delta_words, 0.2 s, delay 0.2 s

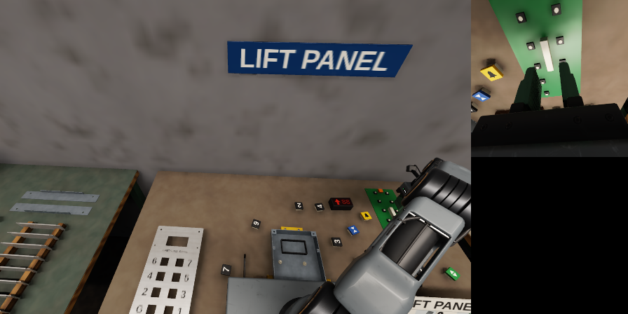R 630 677 410, 0 100 0, 100 0 -7, 28. Base. Camera 758, 0 72 70, 100 0 0

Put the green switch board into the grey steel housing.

R left 3 down 17 near 1 tipaway 0 B500500500
